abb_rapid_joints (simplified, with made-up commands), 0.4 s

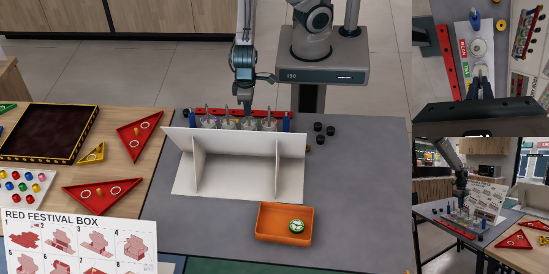R joints 61 31 43 116 -30 44 -91, 458 -198 116, 0 1 -100, 100 2 0, 9. Torso joints 528. Base. Camera 1677 3 1202, -69 -20 -69, -19 98 -10
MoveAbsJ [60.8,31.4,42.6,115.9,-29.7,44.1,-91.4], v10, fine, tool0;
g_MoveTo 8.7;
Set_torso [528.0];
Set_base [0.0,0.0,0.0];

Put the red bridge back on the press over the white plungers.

g_MoveTo 47.7;
